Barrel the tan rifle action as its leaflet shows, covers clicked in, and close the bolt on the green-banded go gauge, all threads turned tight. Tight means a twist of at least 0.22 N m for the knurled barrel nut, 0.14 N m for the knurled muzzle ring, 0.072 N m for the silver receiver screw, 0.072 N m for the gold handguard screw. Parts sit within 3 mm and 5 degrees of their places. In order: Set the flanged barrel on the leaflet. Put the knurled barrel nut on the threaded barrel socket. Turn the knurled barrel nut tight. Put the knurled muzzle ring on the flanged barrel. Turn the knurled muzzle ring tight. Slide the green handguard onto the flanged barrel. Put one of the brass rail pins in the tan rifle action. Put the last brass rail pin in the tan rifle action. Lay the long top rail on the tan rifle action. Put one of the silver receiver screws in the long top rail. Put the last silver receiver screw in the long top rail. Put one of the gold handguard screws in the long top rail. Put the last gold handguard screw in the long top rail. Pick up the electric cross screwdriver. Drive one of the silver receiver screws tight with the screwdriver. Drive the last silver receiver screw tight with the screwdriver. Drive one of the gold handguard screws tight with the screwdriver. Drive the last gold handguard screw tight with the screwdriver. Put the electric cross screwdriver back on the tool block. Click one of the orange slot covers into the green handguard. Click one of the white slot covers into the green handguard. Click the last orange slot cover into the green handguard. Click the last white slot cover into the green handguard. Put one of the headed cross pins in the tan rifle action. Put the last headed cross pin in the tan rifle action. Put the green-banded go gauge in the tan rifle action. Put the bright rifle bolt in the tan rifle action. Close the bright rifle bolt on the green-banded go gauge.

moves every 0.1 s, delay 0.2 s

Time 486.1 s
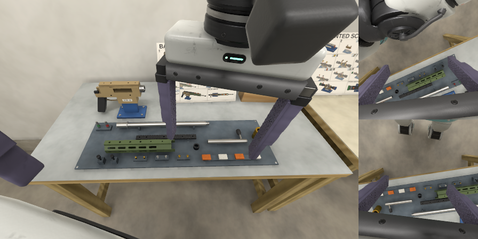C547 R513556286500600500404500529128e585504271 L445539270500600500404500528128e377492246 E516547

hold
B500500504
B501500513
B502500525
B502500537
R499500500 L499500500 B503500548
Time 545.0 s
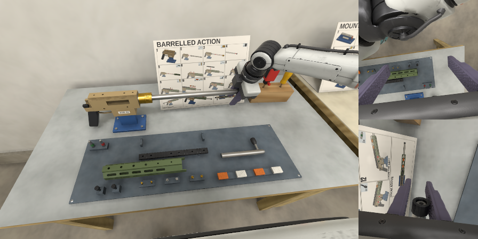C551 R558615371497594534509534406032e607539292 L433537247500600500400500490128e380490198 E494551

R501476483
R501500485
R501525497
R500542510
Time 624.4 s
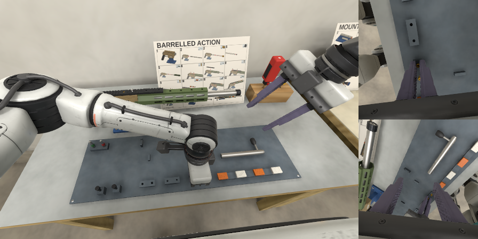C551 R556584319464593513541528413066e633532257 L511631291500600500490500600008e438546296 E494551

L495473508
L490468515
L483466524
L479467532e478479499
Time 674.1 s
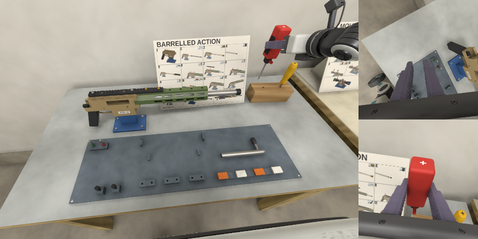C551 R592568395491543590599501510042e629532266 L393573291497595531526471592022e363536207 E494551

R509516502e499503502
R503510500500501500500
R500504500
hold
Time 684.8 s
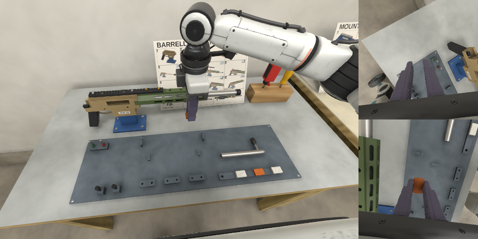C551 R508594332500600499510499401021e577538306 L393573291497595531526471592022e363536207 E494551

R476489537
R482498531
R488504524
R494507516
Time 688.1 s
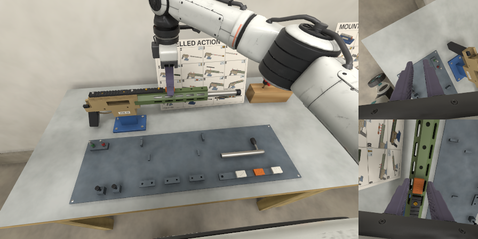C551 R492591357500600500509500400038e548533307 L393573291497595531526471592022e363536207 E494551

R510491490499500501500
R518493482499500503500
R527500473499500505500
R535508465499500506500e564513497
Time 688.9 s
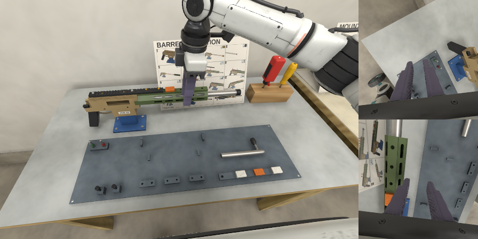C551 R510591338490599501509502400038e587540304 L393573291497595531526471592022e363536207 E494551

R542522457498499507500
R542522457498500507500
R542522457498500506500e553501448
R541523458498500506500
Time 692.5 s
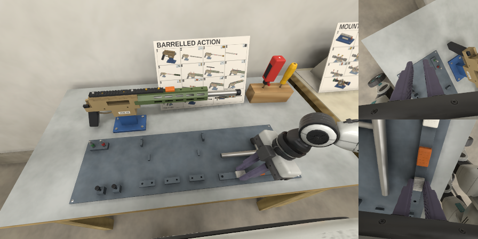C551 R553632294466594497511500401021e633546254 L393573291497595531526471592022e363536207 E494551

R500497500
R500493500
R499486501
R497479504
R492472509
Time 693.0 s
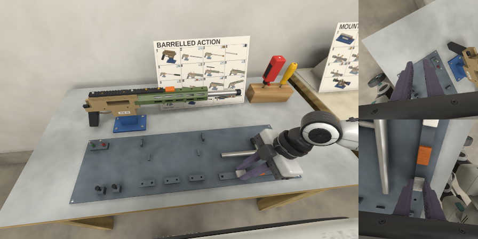C551 R552629295466594497511500401021e634545253 L393573291497595531526471592022e363536207 E494551

R486468516
R478468525
R471469533e481505541
R467471538e474505547
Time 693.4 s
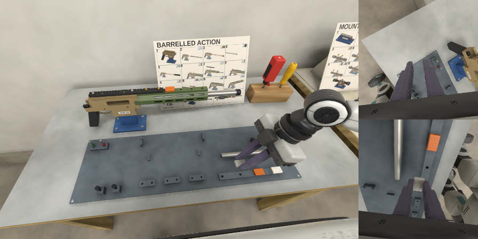C551 R548617300466594497511500401021e632545257 L393573291497595531526471592022e363536207 E494551

R465472541500501500500
R464473542
R463472543
R463473542
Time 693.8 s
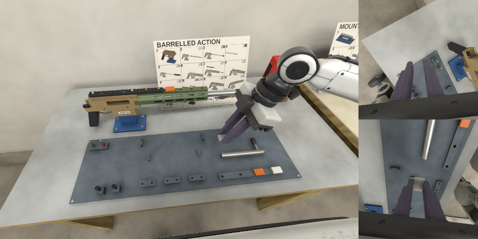C551 R533604317466594496510499401021e621547277 L393573291497595531526471592022e363536207 E494551

R464473542
R464473542e456485531
R465475542
R468481540
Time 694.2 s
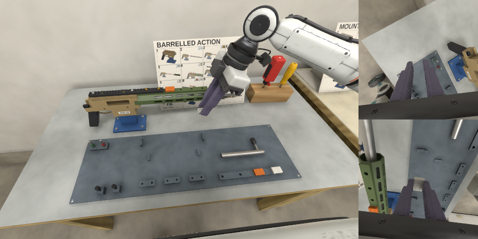C551 R515590338466594495510499401021e598543298 L393573291497595531526471592022e363536207 E494551

R473489537
R480497531
R487504523
R493508515
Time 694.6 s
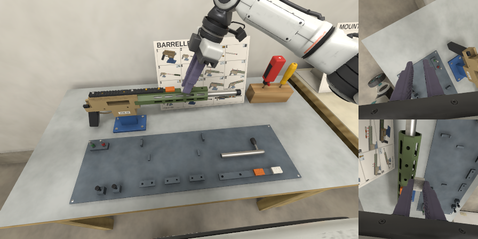C551 R503585354466594495510499401021e579539306 L393573291497595531526471592022e363536207 E494551

R498508509
R501505504
R501502501
hold
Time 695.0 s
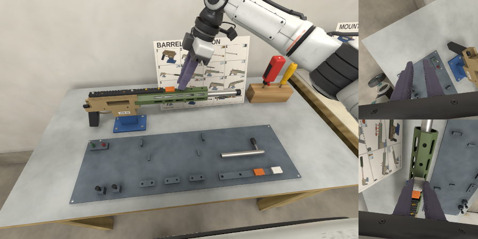C551 R501587358466594497510500400021e575539307 L393573291497595531526471592022e363536207 E494551

hold
R500502500
R499505500
R499507500
R499508500
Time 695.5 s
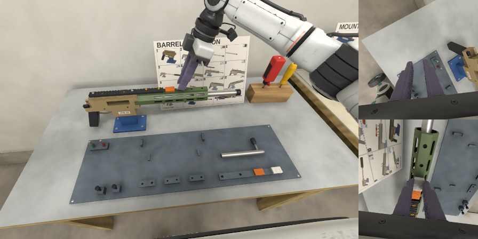C551 R501588358466594497510500400021e575540307 L393573291497595531526471592022e363536207 E494551

R500509500
R500510500
R500512500
R501514500
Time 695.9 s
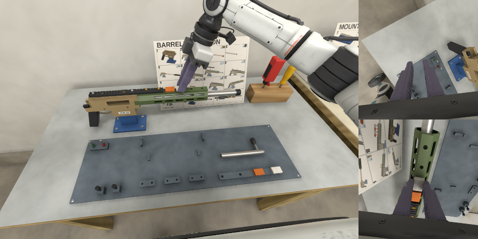C551 R501590358466594497510501400021e575541307 L393573291497595531526471592022e363536208 E494551

hold
R500513500
hold
hold
R500511500
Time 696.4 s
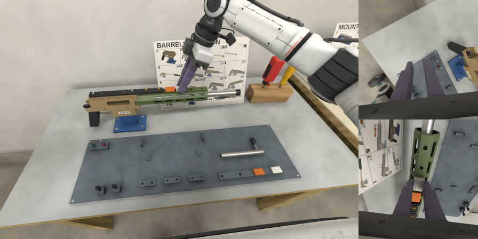C551 R501590359465594497510501400021e575541307 L393573291497595531526471592022e363536208 E494551

R500509500
R500507500
R500504500
R500502500500500499500
R500501500500500499517
R500500500
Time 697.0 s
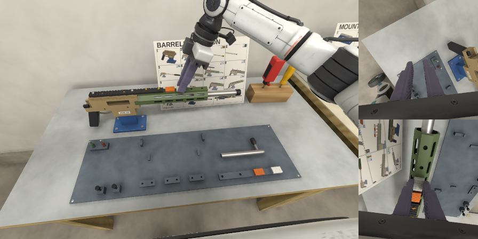C551 R501590358466594497510500400021e575541307 L393573291497595531526471592022e363536208 E494551

hold
hold
hold
hold
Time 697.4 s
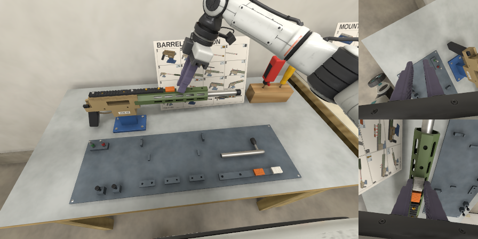C551 R501590358466594497510500400035e575541307 L393573291497595531526471592022e363536207 E494551

hold
R501496499
R503492498e504492500
R509490493
R516491486
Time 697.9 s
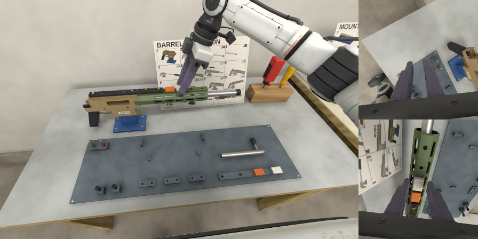C551 R501589358467594497510500400038e575541307 L393573291497595531526471592022e363536207 E494551

R524497478
R531504471
R537511466
R541517463
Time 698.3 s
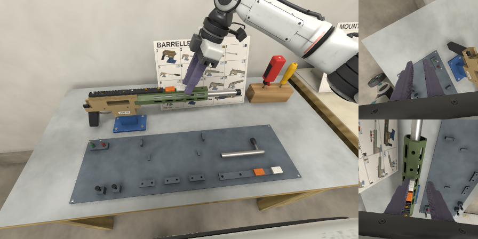C551 R508586352467594498510501400038e585539304 L393573291497595531526471592022e363536207 E494551

R542520461
R543520461
R542520461e543503461
R542520461e540500457
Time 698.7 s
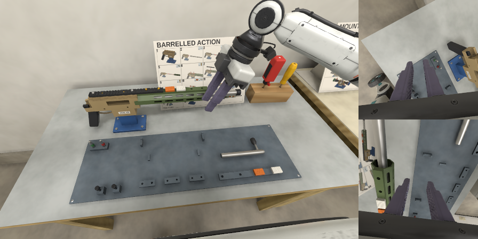C551 R525593336466594498509501400038e606545292 L393573291497595531526471592022e363536207 E494551

R542521462e537496454
R542521462
R541520463
R540521464
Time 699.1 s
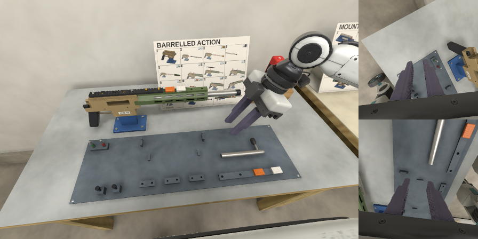C551 R546603317466594498510501400038e628544267 L393573291497595531526471592022e363536207 E494551

R536523467
R531525471
R524524479
R517522485
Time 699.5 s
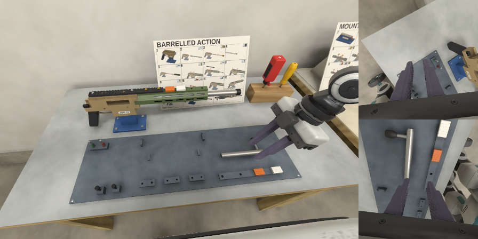C551 R561611303466594497510501400038e635540251 L393573291497595531526471592022e363536208 E494551

R510518492
R504512497
R501506499
hold
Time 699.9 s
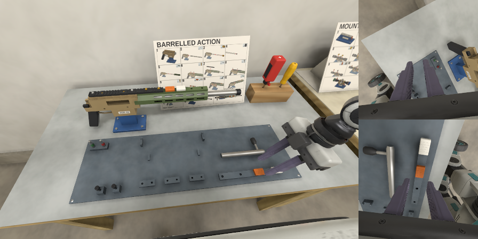C551 R569620296466594497510500400038e637536242 L393573291497595531526471592022e363536207 E494551

hold
R500503500
R500507500
R500511500
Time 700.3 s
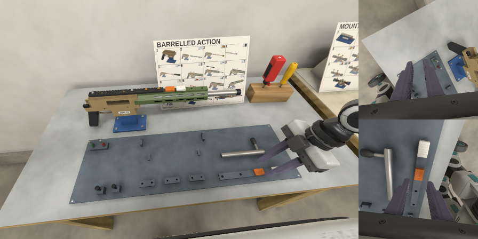C551 R569622296466594497510500400038e637536242 L393573291497595531526471592022e363536208 E494551

R500514501
R500515501
R500515500
R500511500
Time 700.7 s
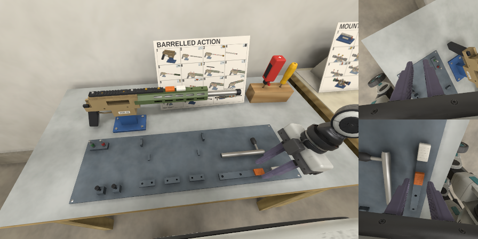C551 R569628296466594497510500400038e636538244 L393573291497595531526471592022e363536207 E494551

R500507500500500500500
hold
hold
R500500500500500500462
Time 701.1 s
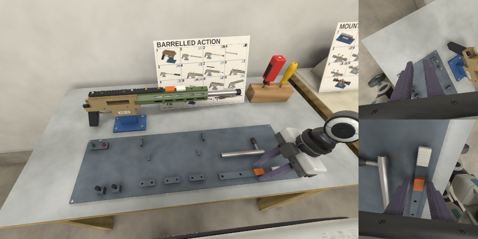C551 R569632296466594497510500400038e636539245 L393573291497595531526471592022e363536208 E494551

hold
hold
hold
hold
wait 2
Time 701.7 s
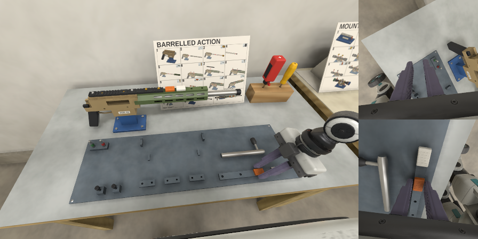C551 R569632296466594497510500400021e636539245 L393573291497595531526471592022e363536207 E494551

hold
R500497500
R500493500
R499485501
R496478504
R490471510
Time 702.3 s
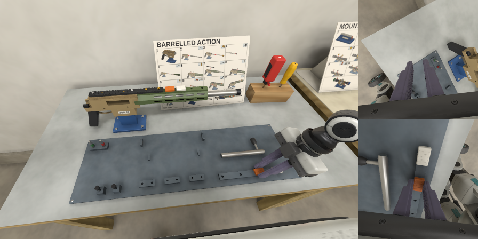C551 R569629296466594497510500400021e636538244 L393573291497595531526471592022e363536207 E494551

R484467517
R475468526
R468470533
R463471538e480513550
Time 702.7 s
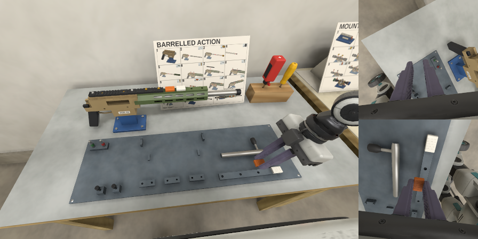C551 R564616302466594497510500400021e635541251 L393573291497595531526471592022e363536208 E494551

R461472540e474508553
R460473541
R460474541
R460473541
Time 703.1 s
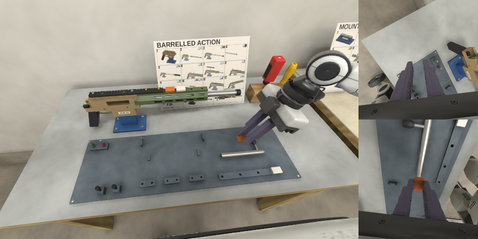C551 R547604319466594496510499401021e624545274 L393573291497595531526471592022e363536207 E494551

R460473541
R460474541
R461475541
R464481539e455484528
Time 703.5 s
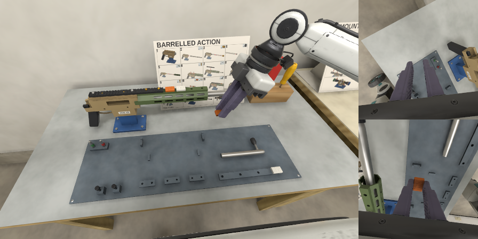C551 R529592337466594496510499401021e605544294 L393573291497595531526471592022e363536207 E494551

R468488536
R477497530
R485504523
R493507516
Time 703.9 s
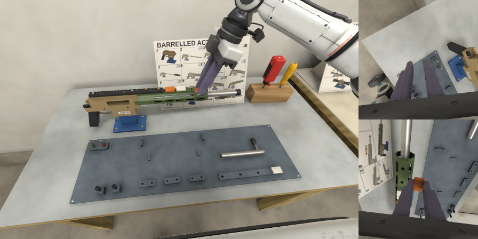C551 R514584353467594495510499401021e586539304 L393573291497595531526471592022e363536207 E494551

R498508509
hold
hold
R500500500
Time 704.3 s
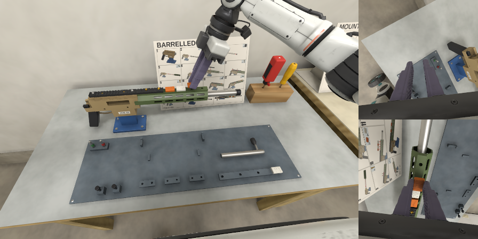C551 R511587359466594496510500400021e582539305 L393573291497595531526471592022e363536207 E494551

hold
hold
R499502500
R499505500
R499507500
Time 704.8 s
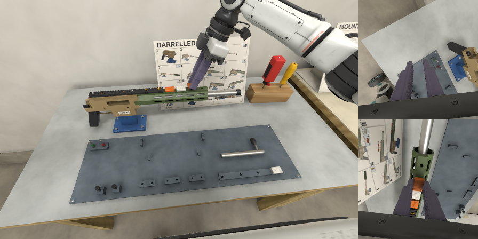C551 R511588359466594497510500400021e582539305 L393573291497595531526471592022e363536207 E494551

R500509500
R500510500
R500510500
R500512500
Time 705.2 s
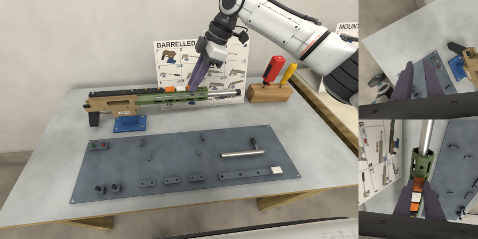C551 R511590359466594497510500400021e582541305 L393573291497595531526471592022e363536208 E494551

R500514500
hold
hold
R500511500
R500509500
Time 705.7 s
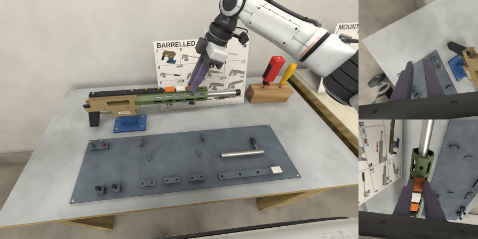C551 R511590360465594497510501400021e582541306 L393573291497595531526470592022e363536208 E494551

R500507500
R500504500
R499502500
R499501500500500500517
R499500500
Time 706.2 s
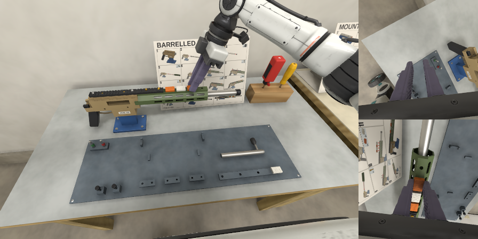C551 R511590359466594497510500400021e582541305 L393573291497595531526471592022e363536207 E494551

hold
hold
hold
hold
R501499500
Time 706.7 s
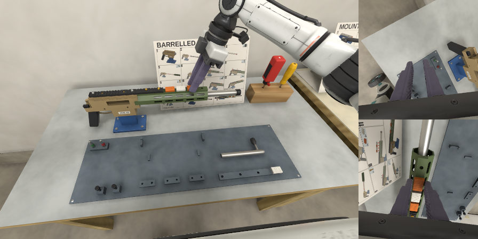C551 R511590359466594497510500400037e582541305 L393573291497595531526471592022e363536207 E494551

R502496500
R504492498
R510490492500500499500
R517491486500500497500
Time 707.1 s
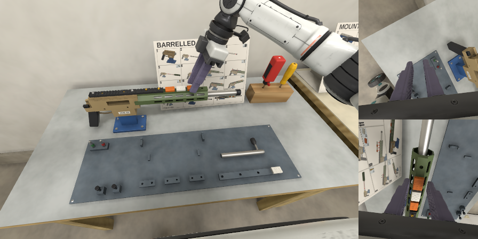C551 R511589359466594497510500400038e582541305 L393573291497595531526471592022e363536207 E494551

R527497478501500496500
R535504471501500495500e539500483
R541513467500500495500
R545518464499500494500
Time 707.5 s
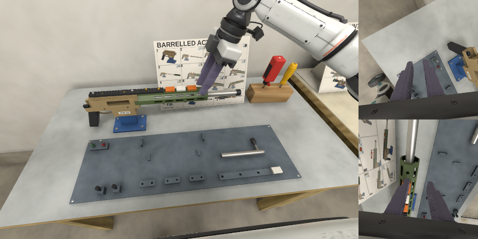C551 R521586351471596498510501400038e590540302 L393573291497595531526471592022e363536207 E494551

R546521462499500494500
R546521462500500494500
R546521462500500494500
R546521462499500493500
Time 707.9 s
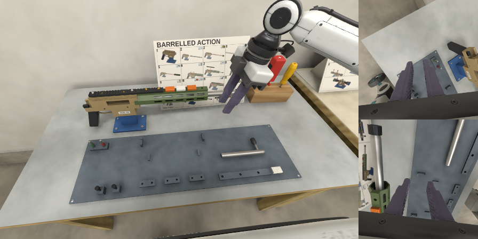C551 R540594335479598499509501400038e609542290 L393573291497595531526471592022e363536207 E494551

R546521463499499493500
R546521463499499494500
R545521463500500494500
R544521464500500494500
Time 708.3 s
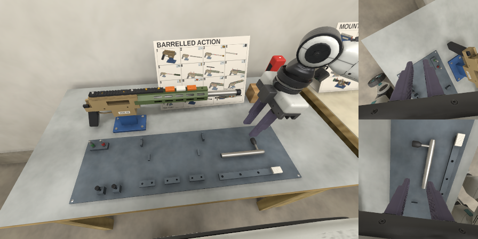C551 R560603319488599500510501400038e624543273 L393573291497595531526471592022e363536207 E494551

R540523467500500494500
R535525471499500495500
R527524478499500496500
R518523485500500497500
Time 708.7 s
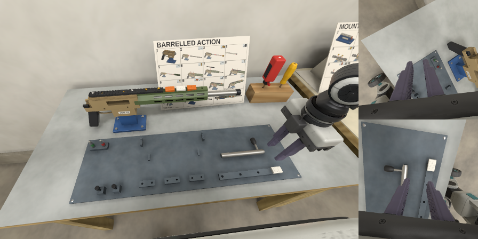C551 R580614302497600500510501400038e635539249 L393573291497595531526471592022e363536207 E494551

R510518492
R504512497
R502506499
hold
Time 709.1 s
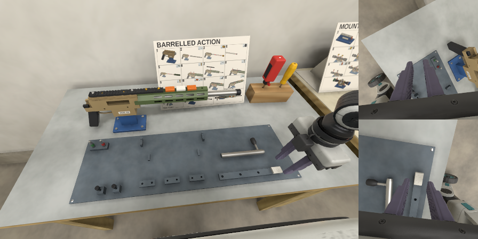C551 R586622298500600501510501400038e636537244 L393573291497595531526471592022e363536207 E494551

hold
R500500500
hold
R499503500
R499507501
R500511501
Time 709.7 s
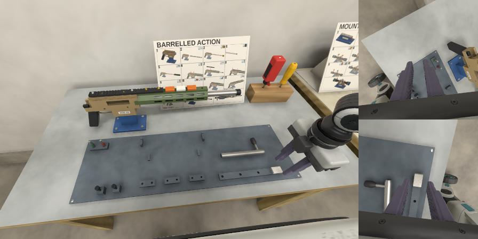C551 R586623298500600500510500400038e636537244 L393573291497595531526471592022e363536207 E494551

R500514501
R499516500500500499500
R499515500
R500511500500500500500
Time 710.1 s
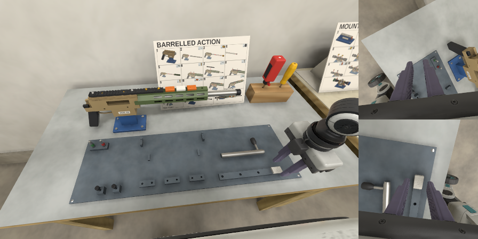C551 R586627298500600500510500400038e636539246 L393573291497595531526471592022e363536207 E494551

R500507500
hold
R500501500
R500500500500500500462
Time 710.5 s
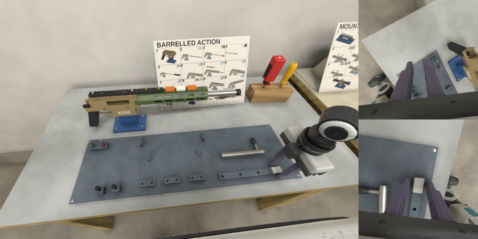C551 R586633298501600500510500400038e636540248 L393573291497595531526471592022e363536207 E494551

hold
hold
hold
hold
hold
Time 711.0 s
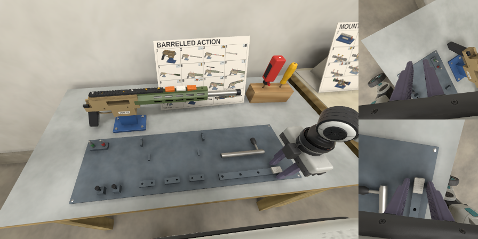C551 R586633298501600500510500400032e636540248 L393573291497595531526471592022e363536207 E494551

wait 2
R500497500
R500492500
R499484501
R496477504
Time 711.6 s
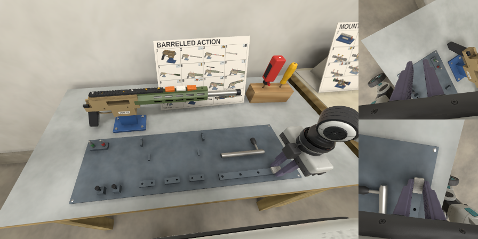C551 R585632298501600500510500400021e636540248 L393573291497595531526471592022e363536207 E494551

R489471510
R480467517
R471468526e488506538
R464470533e481507549
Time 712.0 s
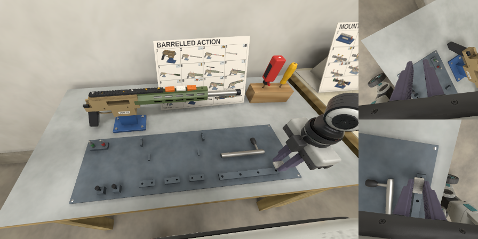C551 R583623300500600500510500400021e635539248 L393573291497595531526471592022e363536208 E494551

R460472538e474507554
R457474539e470504553
R456474540
R456473540
